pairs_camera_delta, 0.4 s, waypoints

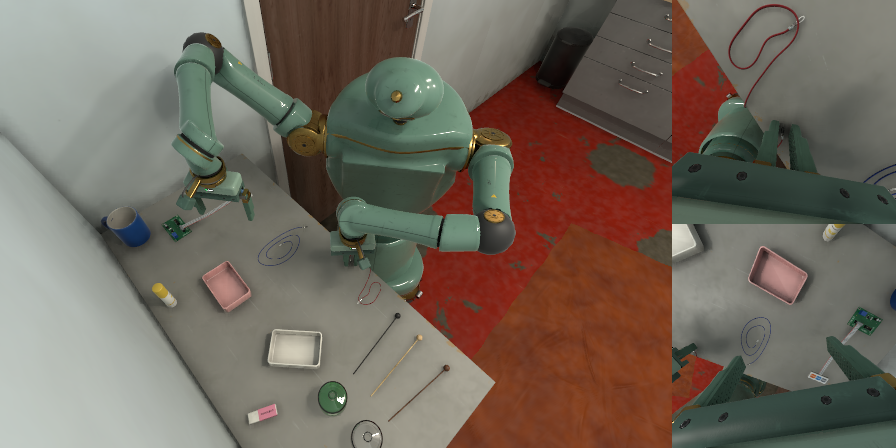R -260 -29 842, 0 57 82, -99 -12 8, 110. L 41 103 984, 0 58 82, -100 4 -3, 15. Camera 876, 0 -57 -82

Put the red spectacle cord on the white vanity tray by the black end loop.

R: position x=+0 y=+0 z=+0 | L: position x=-1 y=+0 z=+2 grip=-15
